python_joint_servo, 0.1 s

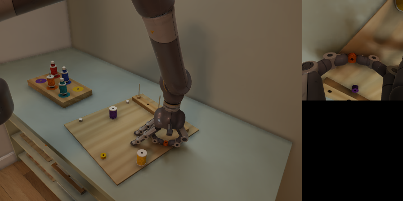R joints 42 64 13 91 -33 32 -135, 544 -307 11, 0 0 -100, -37 93 0, 16, tips 0 -22 157, 30 121 160, 0 17 159, -30 120 161. Torso joints 896. Base. Camera -55 -521 606, 76 37 -53, 49 -87 8
arm.servo_j([0.734, 1.116, 0.221, 1.584, -0.570, 0.565, -2.348])
arm.gripper.move(0.016)
arm.move_thumb(0.000, -0.022, 0.157)
arm.move_index(0.030, 0.121, 0.160)
arm.move_middle(0.000, 0.017, 0.159)
arm.move_ring(-0.030, 0.120, 0.161)
torso.move(0.896)
base.move(0.000, 0.000, 0.000)

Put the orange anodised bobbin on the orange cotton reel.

arm.servo_j([0.731, 1.094, 0.221, 1.600, -0.571, 0.569, -2.343])
arm.gripper.move(0.000)
arm.move_thumb(0.000, -0.016, 0.155)
arm.move_index(0.030, 0.111, 0.168)
arm.move_middle(0.000, 0.008, 0.156)
arm.move_ring(-0.030, 0.111, 0.168)
